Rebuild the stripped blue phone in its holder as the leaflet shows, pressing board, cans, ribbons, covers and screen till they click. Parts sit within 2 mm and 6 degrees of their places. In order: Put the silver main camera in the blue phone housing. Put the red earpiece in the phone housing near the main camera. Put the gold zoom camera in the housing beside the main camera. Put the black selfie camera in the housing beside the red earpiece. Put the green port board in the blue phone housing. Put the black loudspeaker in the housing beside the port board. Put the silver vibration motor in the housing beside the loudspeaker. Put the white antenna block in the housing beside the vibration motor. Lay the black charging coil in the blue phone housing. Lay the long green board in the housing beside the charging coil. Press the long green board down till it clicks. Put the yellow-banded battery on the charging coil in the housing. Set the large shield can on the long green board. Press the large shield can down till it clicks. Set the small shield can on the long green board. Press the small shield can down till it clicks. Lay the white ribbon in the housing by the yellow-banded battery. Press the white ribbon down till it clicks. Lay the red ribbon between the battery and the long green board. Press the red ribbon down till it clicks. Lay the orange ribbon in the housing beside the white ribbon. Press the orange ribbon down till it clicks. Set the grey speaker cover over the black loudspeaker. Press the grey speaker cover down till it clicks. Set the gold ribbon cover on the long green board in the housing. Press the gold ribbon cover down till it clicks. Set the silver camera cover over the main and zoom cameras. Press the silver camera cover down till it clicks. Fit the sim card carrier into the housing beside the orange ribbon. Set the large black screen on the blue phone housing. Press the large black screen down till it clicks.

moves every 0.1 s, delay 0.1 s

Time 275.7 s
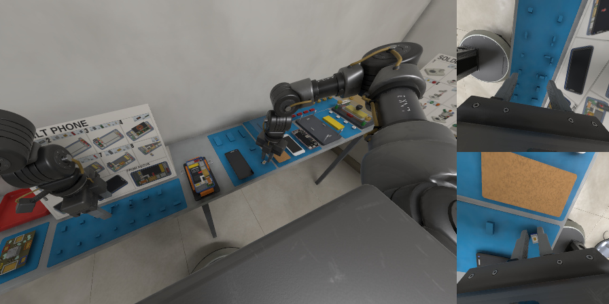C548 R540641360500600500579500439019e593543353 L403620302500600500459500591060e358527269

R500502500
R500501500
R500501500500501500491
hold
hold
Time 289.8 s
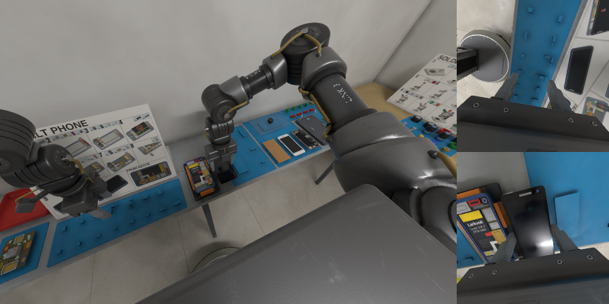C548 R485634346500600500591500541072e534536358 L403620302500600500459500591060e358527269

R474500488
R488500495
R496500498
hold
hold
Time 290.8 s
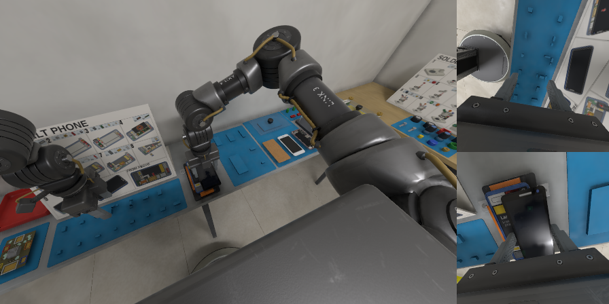C548 R473635341500600500591500541072e526536356 L403620302500600500459500591060e358527269

R484499497
R488499498
R494500499
R498501500
R500502500
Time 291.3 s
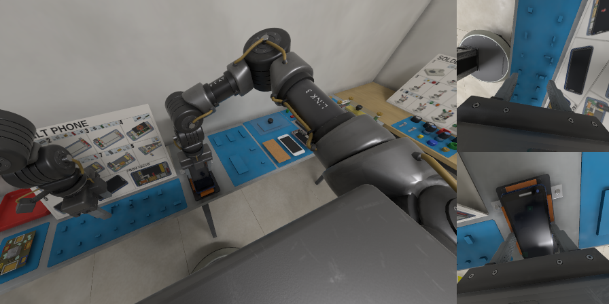C548 R468635341500600500591500541072e520537354 L403620302500600500459500591060e358527269

hold
hold
R500500500
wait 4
R501500500501500500500
hold
R501500500500500500510
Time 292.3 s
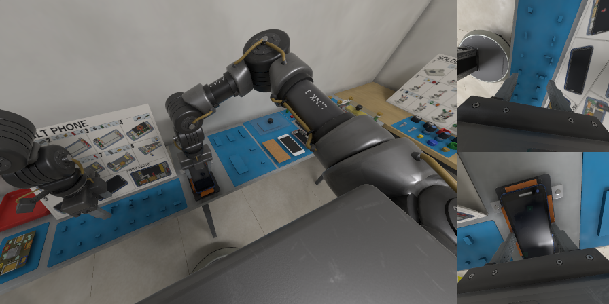C548 R468635341500600500591500541072e520537354 L403620302500600500459500591060e358527269

R500500500500500500505
hold
R500499500
hold
hold
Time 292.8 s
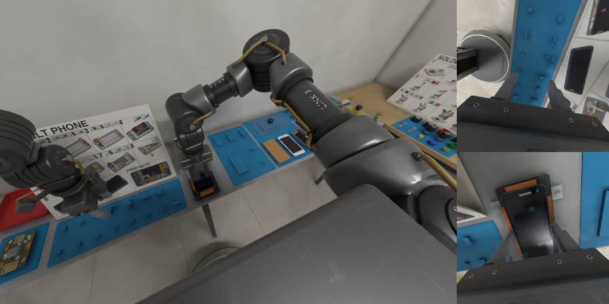C548 R468635341500600501591500541077e520537354 L403620302500600500459500591060e358527269

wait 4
R500498500
R500496500500500500460
R500497500500500500460
R501499500500500500460
R501500500499500499460
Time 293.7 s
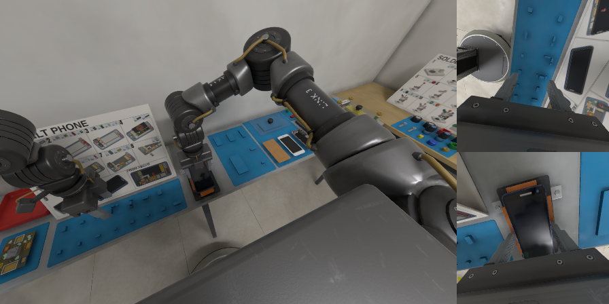C548 R468634341500600501591500541060e520537354 L403620302500600500459500591060e358527269

R500500500499500500470
R500500500500500500500
hold
R500502499
R500505499
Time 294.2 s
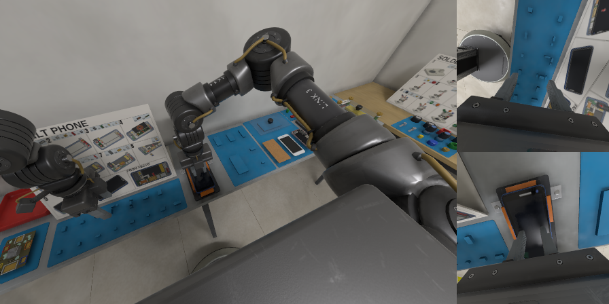C548 R468634341500600500591500541030e520537354 L403620302500600500459500591060e358527269

R500507500
R500507500
R500509500
R500510500
R501511500
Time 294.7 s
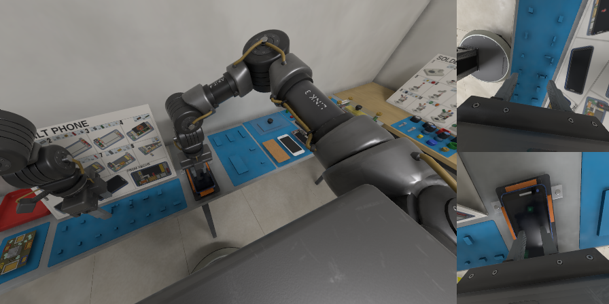C548 R467635341500600501591500541030e520538355 L403620302500600500459500591060e358527269

R501511500
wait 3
R501506500
R501499500
R504485500
R510469500500500500540
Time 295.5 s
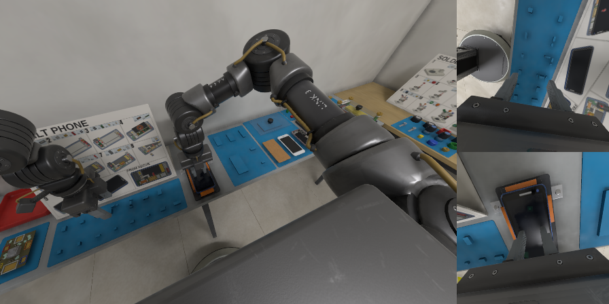C549 R468634340500600500591500541030e521536354 L403620302500600500459500591060e358527268

R521457500500500500540
R532456500500500500540e535464501
R544465501500500499540
R550476500500500500540
R554488500499500500529
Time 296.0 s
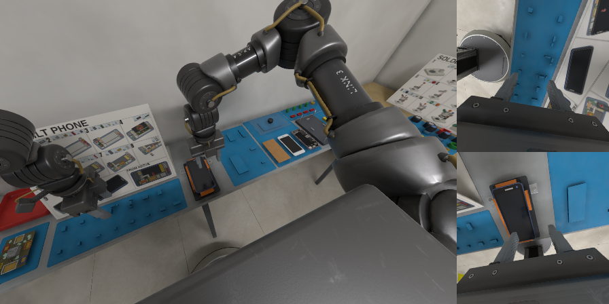C548 R482617341500600501591500541069e533524355 L403620302500600500459500591060e358527269

R554496500
R551500500
R544500500e541497499
R532500500e530497498
R521500500e519499498
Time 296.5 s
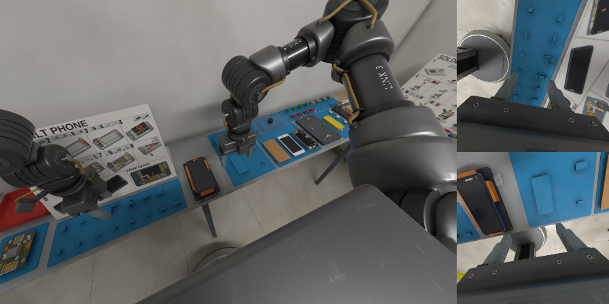C548 R507615340500600500591500541090e560521356 L403620302500600500459500591060e358527268

R510500499
hold
R500500500
hold
hold
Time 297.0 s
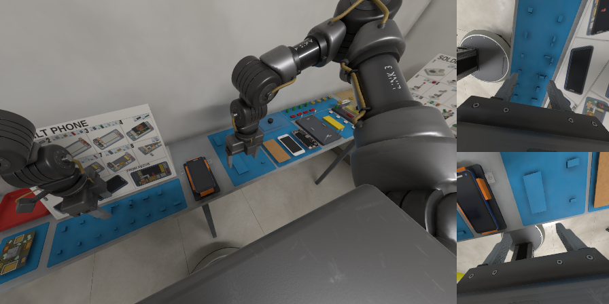C548 R509615340500600500591500541090e563521356 L403620302500600500459500591060e358527269

hold
hold
hold
hold
hold
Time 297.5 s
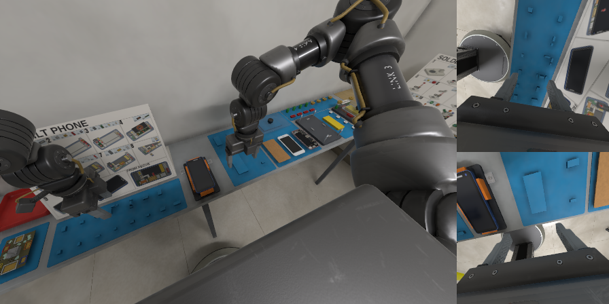C548 R509615340500600500591500541090e563521356 L403620302500600500459500591060e358527269

done
